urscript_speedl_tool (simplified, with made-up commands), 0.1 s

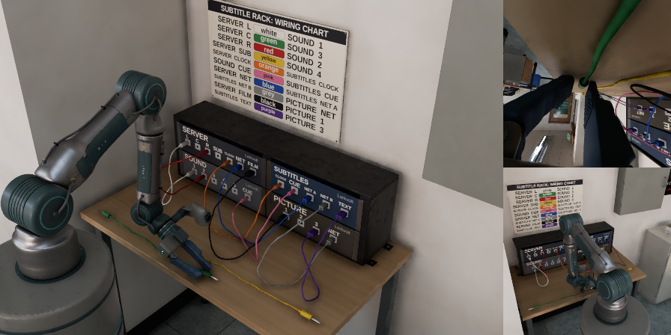R -141 1149 1315, 72 53 -44, 59 -16 79, 23. Base. Camera 1170, 0 52 85, 100 1 0

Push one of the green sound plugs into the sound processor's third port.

speedl(in_tool([0.000, 0.000, 0.000, 0.00, 0.00, 0.00]), a=5)
rq_move(188)
set_base([0.000, 0.000, 0.00])
